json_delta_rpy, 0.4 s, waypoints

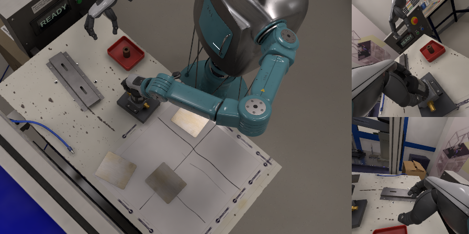R 529 -127 177, 9 46 -88, 98 -19 0, 56, tips 15 12 125, 21 82 126, 4 82 125. L 515 106 116, 1 0 -100, -47 88 0, 44, tips 15 -16 124, 22 -75 125, 3 -74 125. Base. Camera 732 593 1324, -23 -27 -94, -88 48 8

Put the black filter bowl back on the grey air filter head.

{"right": {"position": {"x": 0.2, "y": 0.1, "z": 0.5}, "thumb": {"thumb_x": 0.1, "thumb_y": 0.1, "thumb_z": 0.0}, "index": {"index_x": 0.0, "index_y": 0.2, "index_z": 0.0}, "middle": {"middle_x": 0.0, "middle_y": 0.1, "middle_z": 0.0}}, "left": {"position": {"x": -0.1, "y": 1.6, "z": -2.0}, "rotation": {"roll": -0.2, "pitch": 0.8, "yaw": -42.9}, "grip": 0.30, "thumb": {"thumb_x": 1.9, "thumb_y": -20.3, "thumb_z": -3.9}, "index": {"index_x": -0.8, "index_y": 14.1, "index_z": -2.8}, "middle": {"middle_x": 1.3, "middle_y": 6.5, "middle_z": -1.8}}, "base": {"forward": 0.0, "left": -0.2, "turn_left": 0.0}}
